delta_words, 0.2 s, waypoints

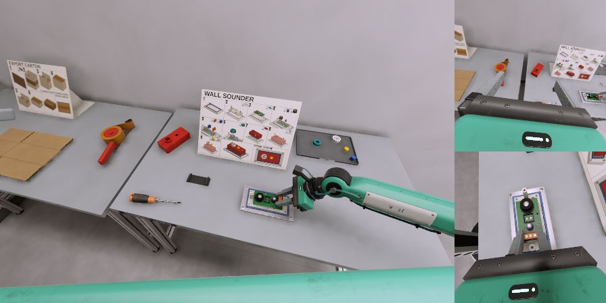R 196 629 316, -60 79 14, 22 -1 98, 27. L -471 210 291, 21 50 84, 97 2 -26, 110. Base. Head -2 49. Camera 684, 0 75 66, 100 0 0

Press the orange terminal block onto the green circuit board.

R down 2 tipaway 0 close 27 L right 0 B500500500 E500500
